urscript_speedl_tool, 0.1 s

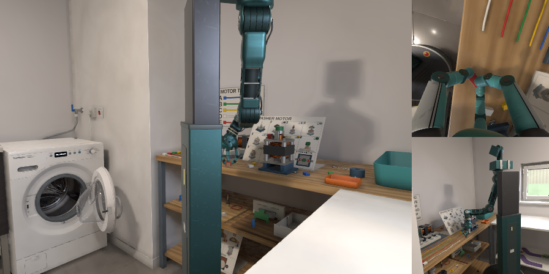R 121 267 1365, -2 94 34, 84 -17 51, 16, tips 0 -23 151, -3 -2 140, -19 11 151. Base. Camera 296, 0 10 99, 100 0 0

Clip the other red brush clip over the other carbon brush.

speedl(in_tool([0.003, 0.001, -0.008, 0.00, 0.00, 0.00]), a=5)
rq_move(255)
set_thumb([0.000, -0.022, 0.011])
set_index([0.009, 0.011, 0.011])
set_middle([-0.020, 0.010, 0.021])
set_base([0.000, 0.000, 0.00])
